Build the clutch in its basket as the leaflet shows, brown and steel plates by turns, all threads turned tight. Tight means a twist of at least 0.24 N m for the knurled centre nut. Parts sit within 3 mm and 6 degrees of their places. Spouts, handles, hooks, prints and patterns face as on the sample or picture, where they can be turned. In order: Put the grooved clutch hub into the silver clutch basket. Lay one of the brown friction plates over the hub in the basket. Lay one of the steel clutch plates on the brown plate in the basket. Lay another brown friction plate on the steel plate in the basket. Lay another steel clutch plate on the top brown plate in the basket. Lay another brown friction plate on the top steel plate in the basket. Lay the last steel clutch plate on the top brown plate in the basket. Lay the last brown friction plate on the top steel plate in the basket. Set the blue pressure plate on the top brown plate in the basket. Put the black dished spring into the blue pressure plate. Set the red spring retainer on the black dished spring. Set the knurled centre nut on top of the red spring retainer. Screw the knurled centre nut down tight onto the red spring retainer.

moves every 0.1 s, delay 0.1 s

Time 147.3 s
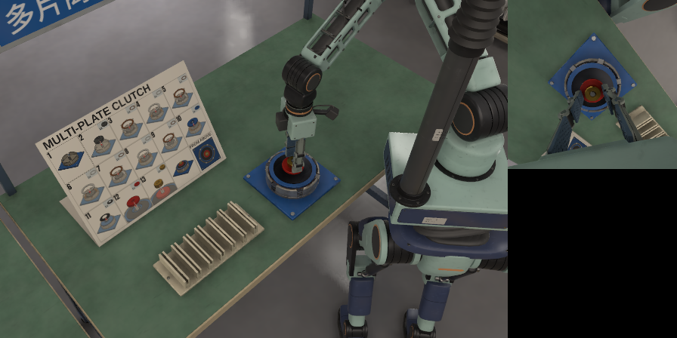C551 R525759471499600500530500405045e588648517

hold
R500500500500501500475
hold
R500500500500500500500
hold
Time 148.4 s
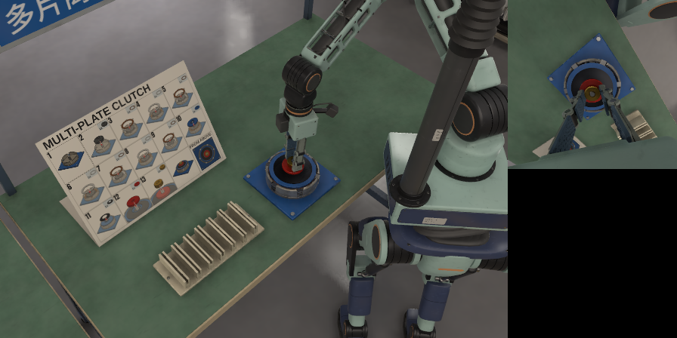C551 R525759470499600500535500406033e588649517

R500501500500552500500
R500501500500552500500
R500501500500552500500
R500501500500552500500
R500501500500552500500e498486484
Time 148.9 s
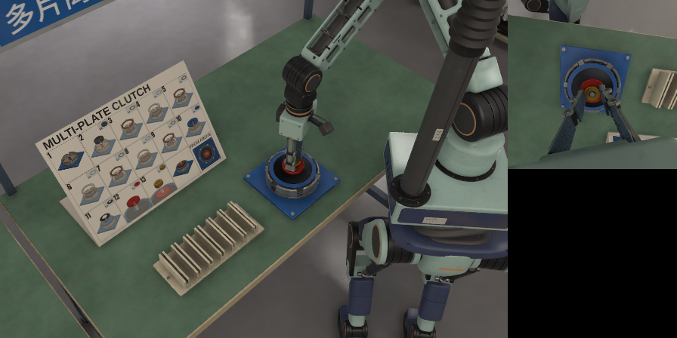C551 R525759470499600500449500414033e587640510

R500501500500552500500
R500501500500552500500
R500501500500552500500
R500501500500552500500
R500501500500552500500
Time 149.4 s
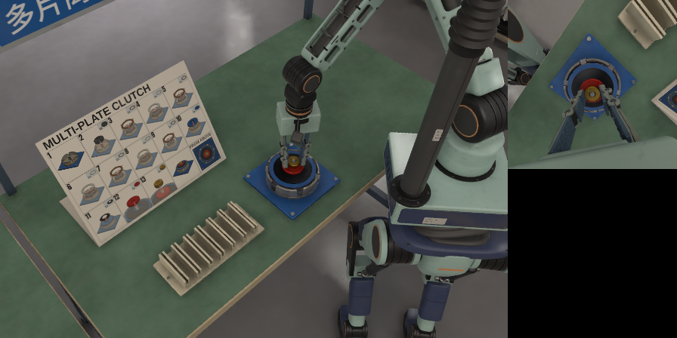C551 R525759470499600500400499494033e585632500

R500501500500551499500
R500501500500551499500
R500501500500552499500
R500501500500552500500
R500501500500552500500
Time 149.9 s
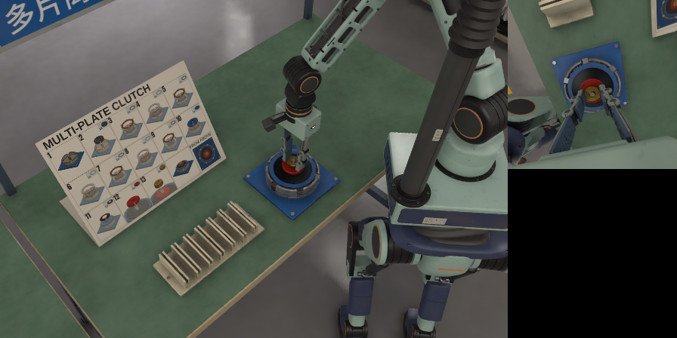C551 R525759470499600500438499579033e583625489

R500501500500551499500e496495485
R500501500500551499500
R500501500500552500500
R500501500500552500500
R500501500500551500500
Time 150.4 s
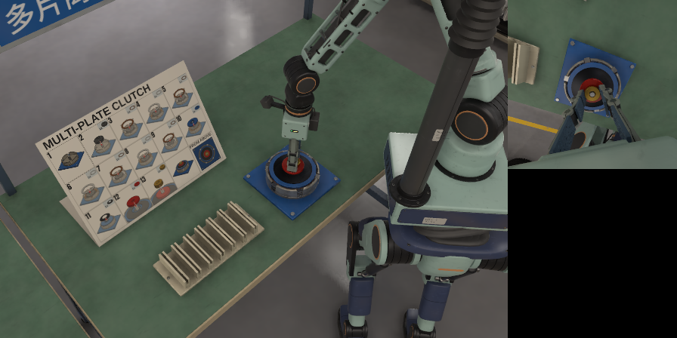C551 R525759470499600500530500595033e581622479

R500501500500551500500
R500501500500552500500
R500502500500552500500
R500502500500552500500
R500502500500551500500
